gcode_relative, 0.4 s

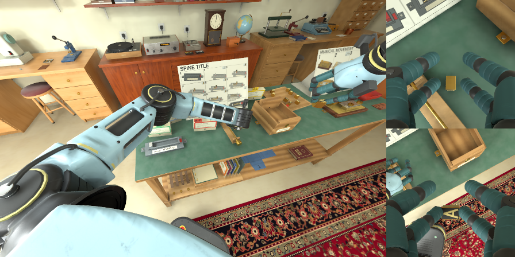R 595 -189 332, 46 9 -88, 19 -98 0, 32, tips 19 -24 131, 19 24 131, -19 18 131, -19 -17 131. L 671 12 71, 72 1 -69, 1 -100 -1, 26, tips 19 21 131, 19 -21 131, -19 -21 131, -19 21 131. Base. Head 24 49. Camera 126 31 564, 59 27 -76, 41 -91 0

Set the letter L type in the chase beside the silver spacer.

T1 G91 G1 X0.0 Y0.0 Z0.0 A0.0 B0.0 C0.0 S32.5
T2 G91 G1 X-0.3 Y1.4 Z-0.3 A0.0 B0.0 C0.0 S25.8
